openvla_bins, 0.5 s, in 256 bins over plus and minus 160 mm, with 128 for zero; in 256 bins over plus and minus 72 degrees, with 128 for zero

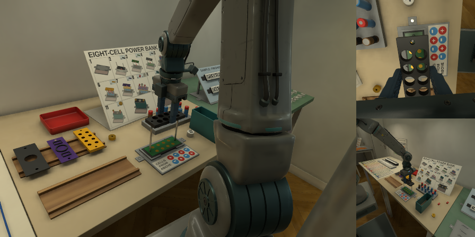R -37 -10 730, -12 87 49, 68 43 -60, 48. Camera 1282, 12 -87 -48

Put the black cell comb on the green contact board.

127 132 130 128 128 128 89
